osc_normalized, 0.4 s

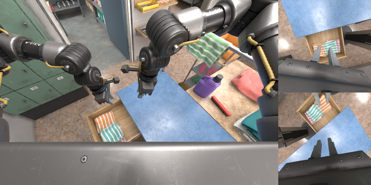R 380 -4 1201, -2 20 -98, 100 9 0, 22. L 390 151 1111, 2 -21 -98, -100 -9 0, 24. Base. Head 0 58. Camera 120 0 1625, 53 0 -85, 0 -100 0

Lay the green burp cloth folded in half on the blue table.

[-0.001, -0.003, -0.001, 0.000, 0.001, -0.007, 0.61, 0.000, 0.000, 0.000, 0.000, 0.000, 0.000, 0.56, 0.000, 0.000, -0.400, 0.000, 0.000]
